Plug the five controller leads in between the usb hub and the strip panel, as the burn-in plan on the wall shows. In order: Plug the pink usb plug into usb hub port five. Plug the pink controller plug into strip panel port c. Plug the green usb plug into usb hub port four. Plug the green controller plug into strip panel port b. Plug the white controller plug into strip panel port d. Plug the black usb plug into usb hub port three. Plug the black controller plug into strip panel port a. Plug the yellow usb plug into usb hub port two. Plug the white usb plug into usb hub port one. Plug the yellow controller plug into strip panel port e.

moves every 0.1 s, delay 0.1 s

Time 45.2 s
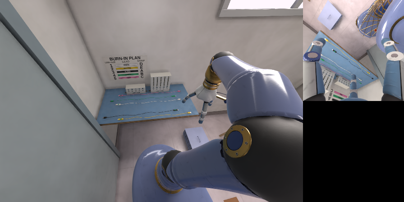C547 R564603336500600500407500464142t500418647i571541647m429541647e537533260

hold
B502500499
B507501497
B514501493
B520502490
B527503487
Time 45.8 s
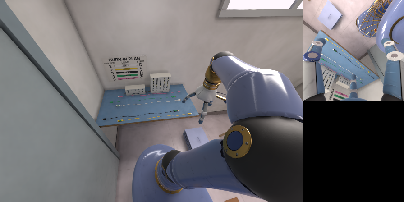C547 R564603336500600501407500464142t500418647i571541647m429541647e538533259

B533503484
B538503482
B542504480
B546504478
B548504476
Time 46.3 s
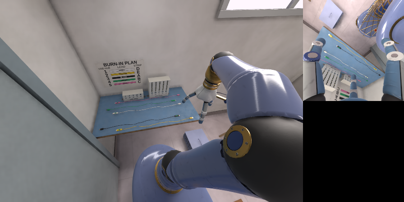C547 R564603336500600500407500464142t500418647i571541647m429541647e538533258

B550504475
B551504475
B551504476
B549504477
B546504478
